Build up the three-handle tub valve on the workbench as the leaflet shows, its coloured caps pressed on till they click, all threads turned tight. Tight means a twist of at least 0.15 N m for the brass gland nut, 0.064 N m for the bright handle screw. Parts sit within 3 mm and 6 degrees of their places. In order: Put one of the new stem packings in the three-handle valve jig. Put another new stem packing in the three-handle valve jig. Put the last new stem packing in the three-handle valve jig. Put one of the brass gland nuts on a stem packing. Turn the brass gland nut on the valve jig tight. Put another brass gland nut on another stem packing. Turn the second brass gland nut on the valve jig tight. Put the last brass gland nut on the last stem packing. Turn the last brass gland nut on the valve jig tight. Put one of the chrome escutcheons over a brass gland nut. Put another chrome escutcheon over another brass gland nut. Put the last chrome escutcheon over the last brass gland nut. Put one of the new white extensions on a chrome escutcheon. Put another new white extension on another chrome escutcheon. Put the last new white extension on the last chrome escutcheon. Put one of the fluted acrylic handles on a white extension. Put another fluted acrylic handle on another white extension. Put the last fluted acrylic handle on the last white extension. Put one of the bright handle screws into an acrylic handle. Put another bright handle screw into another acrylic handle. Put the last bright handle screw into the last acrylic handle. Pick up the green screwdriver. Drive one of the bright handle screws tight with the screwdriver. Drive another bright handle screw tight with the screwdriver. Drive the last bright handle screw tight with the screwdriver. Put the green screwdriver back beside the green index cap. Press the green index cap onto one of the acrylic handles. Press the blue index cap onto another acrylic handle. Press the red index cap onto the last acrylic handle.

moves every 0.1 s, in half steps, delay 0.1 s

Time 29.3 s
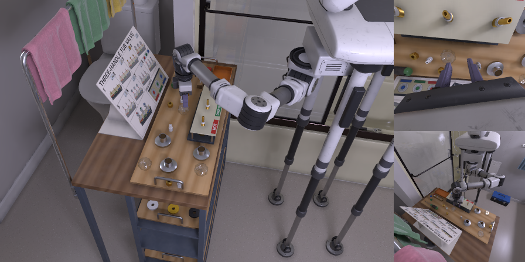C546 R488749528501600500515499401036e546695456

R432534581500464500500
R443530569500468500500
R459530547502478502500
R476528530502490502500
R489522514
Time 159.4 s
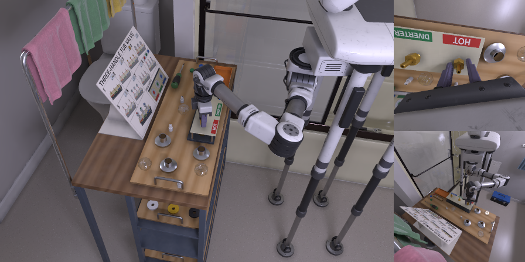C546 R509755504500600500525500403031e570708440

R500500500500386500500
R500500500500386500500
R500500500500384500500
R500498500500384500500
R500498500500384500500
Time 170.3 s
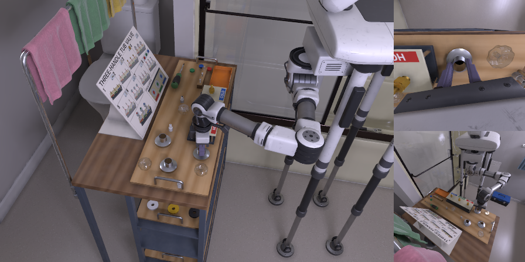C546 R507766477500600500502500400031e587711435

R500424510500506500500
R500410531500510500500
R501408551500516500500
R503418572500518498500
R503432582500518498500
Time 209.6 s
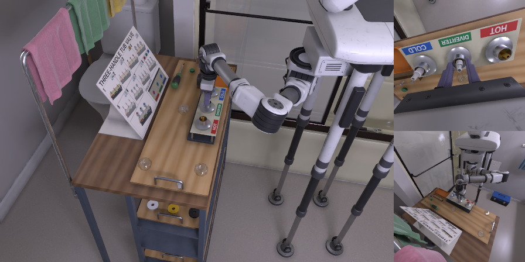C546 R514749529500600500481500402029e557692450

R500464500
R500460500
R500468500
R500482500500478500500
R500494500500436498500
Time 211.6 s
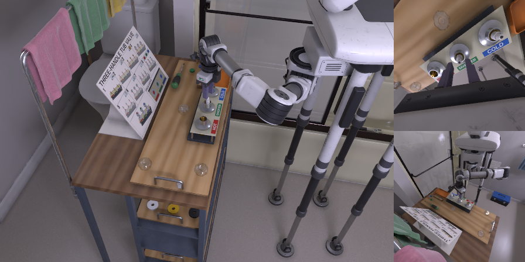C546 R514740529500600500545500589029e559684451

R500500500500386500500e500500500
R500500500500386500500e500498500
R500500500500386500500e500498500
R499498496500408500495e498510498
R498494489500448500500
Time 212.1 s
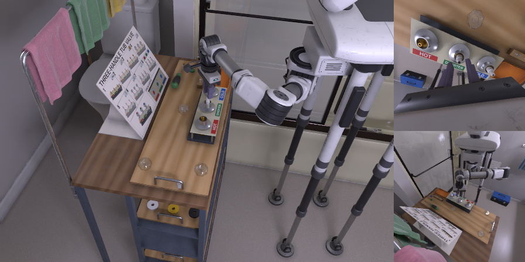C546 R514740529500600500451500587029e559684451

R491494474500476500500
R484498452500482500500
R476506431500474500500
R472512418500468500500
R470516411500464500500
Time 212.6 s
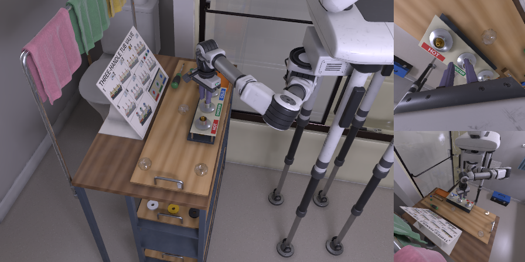C546 R510740518500600500429500571024e564686448

R468518407500462500500
R468518411494464501500e529510485
R471518424486468501500
R473516436479470504500
R474516440475472504500
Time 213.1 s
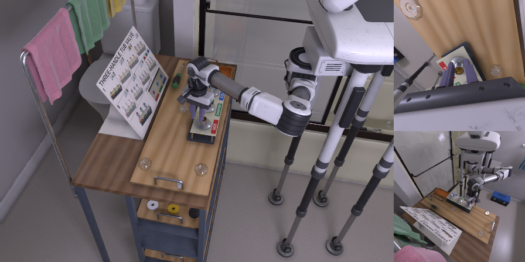C546 R502744496500600494411503546024e572688443

R474516440473474505500
R472516440471474505500
R472516442471474505500
R472514440471472503500e473490515
R474516440473472503500e471518505
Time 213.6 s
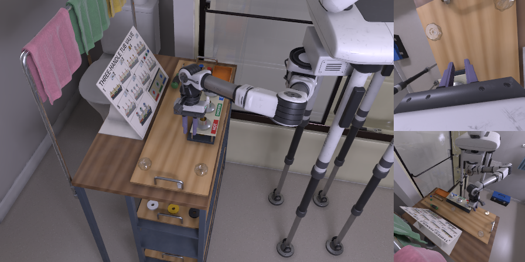C546 R495748481500596471403507523024e569682447

R474516440473474505500e469524504
R474516440473474505500
R474514440471472505500
R476514443471472503500
R478514443471474503500
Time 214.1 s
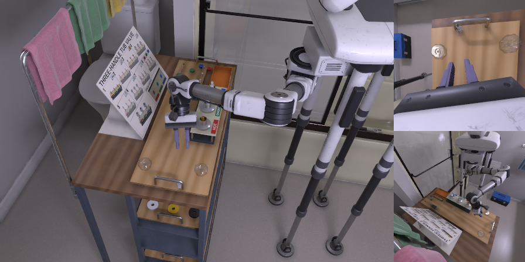C546 R489752466507586450400506497024e561685450

R480514445473474505500
R486514455475476506500
R490522455479480502500e475504516
R495536448e489512502
R500542447e504516491
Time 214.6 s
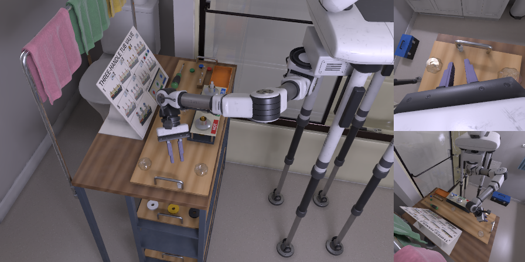C546 R485757453517574435403500476024e553686454

R503536462
R502522478
R501510492
hold
R500500500500500502500
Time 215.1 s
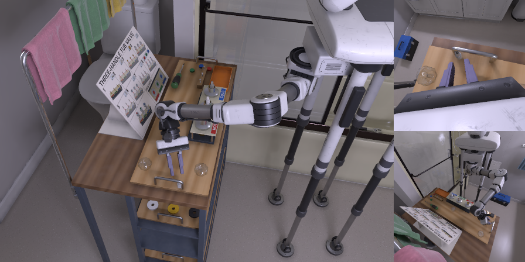C546 R485763446517574435403500476024e554689453

hold
hold
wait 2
R503506492
R505512485
R506520479
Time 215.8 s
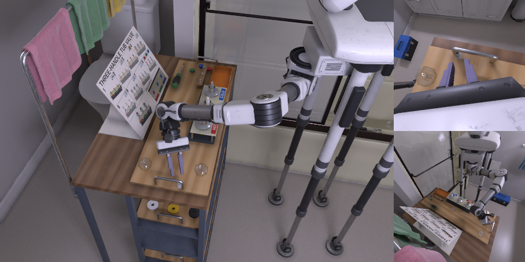C546 R486764445516574435403500475024e554689452

R504522478
R506522481500498500500
R505518483
R504512489
R501506494
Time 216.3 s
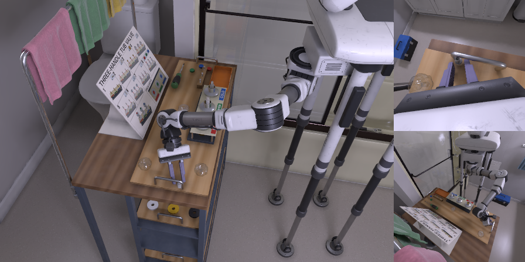C546 R487769440517574435403500475024e555692451

hold
hold
R500500500500500500496
hold
hold
R500500500500500500496
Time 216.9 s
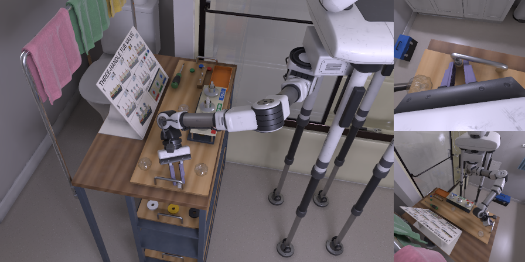C546 R487769439517574435403500475020e556692450

hold
R500500500500500500496
hold
R500500500500500500496
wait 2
R499500508500500500505
R495498515
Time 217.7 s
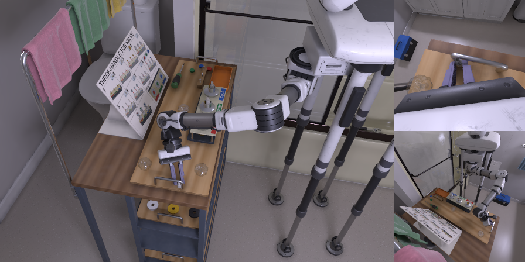C546 R487769439517574435403499475015e556692450

R493498525
R493500529
R493502525
R495502517500500500515
R499502508
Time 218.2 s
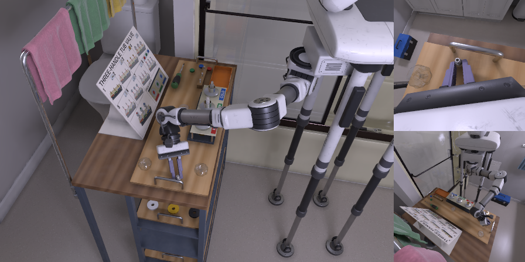C546 R485769445517574435403499475015e553692452

hold
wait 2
R500500500
hold
R500500500504502501500
R500500500510502502500
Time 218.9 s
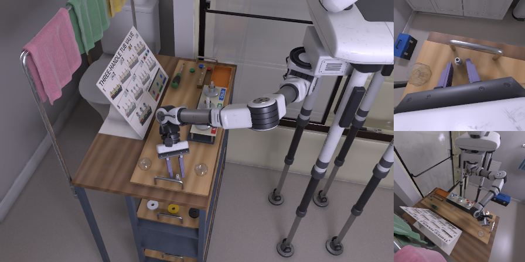C546 R485769446517574435403499475030e552693452

R500500498520504504500
R501500496528504505500
R501500496535506506500
R501500496539508507500
R501500496539508507500
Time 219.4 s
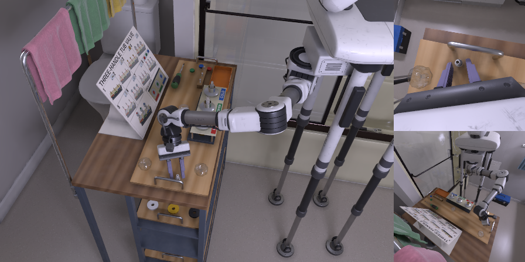C546 R485769446512585449402501478030e559693448

R500500498539508507500
R500498498539508507500
R500498498539506507500
R500498498537506507500
R500498498533506506500
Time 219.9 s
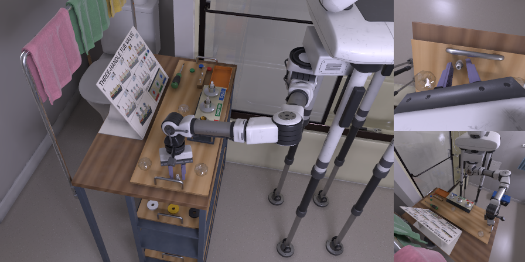C546 R485769445504598480401501485030e570698441

R500498498524504504500
R500498500516504503500
hold
hold
hold
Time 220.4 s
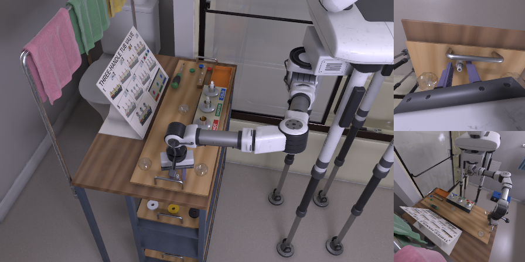C546 R486769445500600499401500489030e575703439

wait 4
R500504502
R499508504500500500494
R499508504
hold
hold
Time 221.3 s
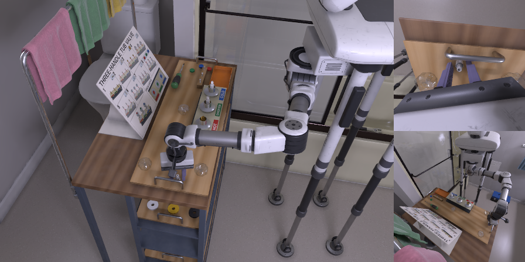C546 R485770445500600499401500489030e574704439

hold
R500500498500500500494
hold
R500500500500500500494
hold
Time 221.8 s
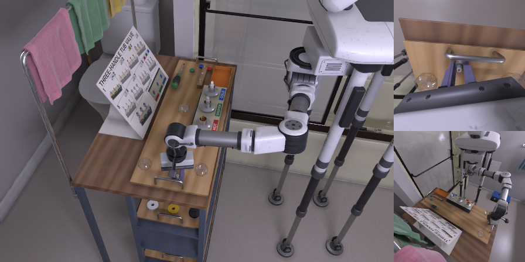C546 R485770445500600499401500489018e574704439

R500500500500500500494
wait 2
R500488500
R500472500
R500446500
R501426504
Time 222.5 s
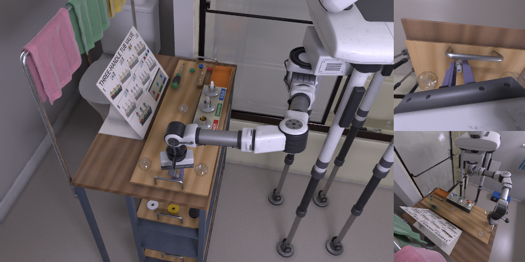C546 R485767445500600499401500489016e575703439

R513422531500498500500
R524434559
R534452583500498500500
R538466594
R538474601502498500500e514480503
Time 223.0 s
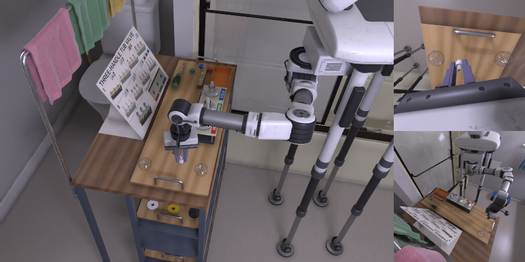C546 R489751455500600499401500488016e578693440

R538478601502498498500e508482503
R538478601502496498500e503478507
R540476601e498474510
R540476601e494474511
R538476601500498500500e490474512
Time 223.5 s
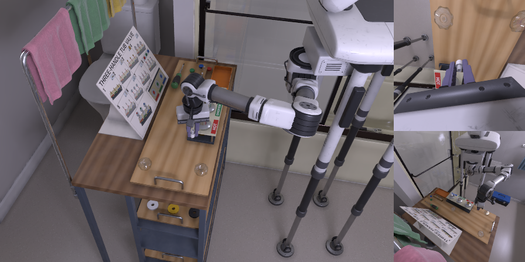C546 R500745481500600499401500485016e580687441

R536480594e482484511
R534486583502498498500e473512503
R522500557502498498500e476522498
R512512533e484518499
hold
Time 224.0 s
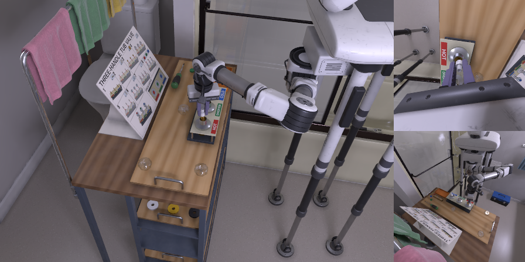C546 R508741503500600500401500484016e576685443

R501504504
hold
hold
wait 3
R498508498
R498516498
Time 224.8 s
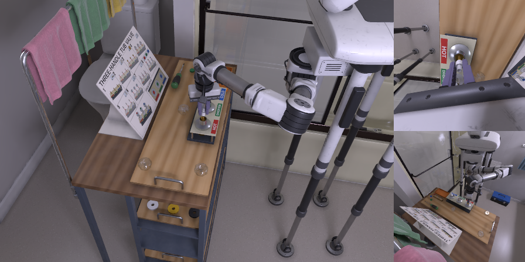C546 R509743504501600500401501483016e575686443

R500522500
R500522500
R500522500
R500518500
R500510500
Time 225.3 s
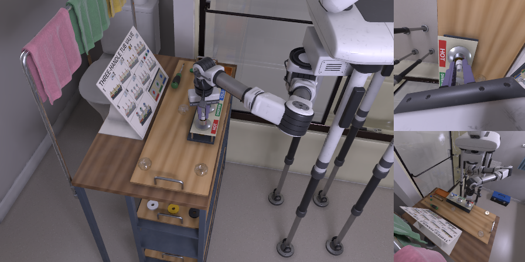C546 R509748504501600500401501483016e574688443

R500504500
hold
hold
R500502500500500500513
hold
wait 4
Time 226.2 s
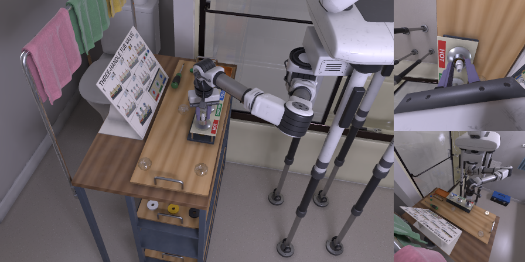C546 R509749504500600500401500483029e574689443

R500494500
R500482500
R500462498
R499438492
R498446469500494500537
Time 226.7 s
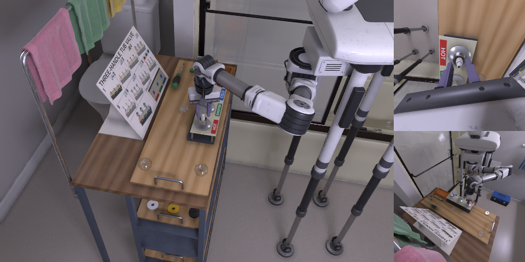C546 R509744504500600500401500483029e575687443

R498482435500486500500
R496520410500478500500e549522478
R498536398500476500500e549530478
R496540398500476500500e548528480
R498540398498478500500e541524485
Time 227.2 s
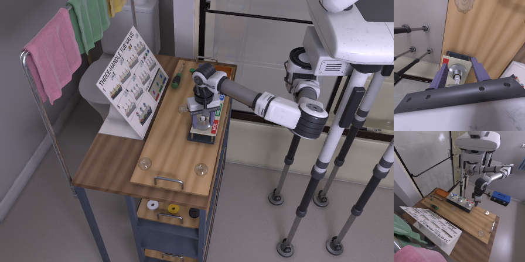C546 R508743485500600500405501469061e584688440

R496540398498478500500e537526486
R496540398498476502500
R497540406500478502500
R499538418500480500500
R499534439500484500500
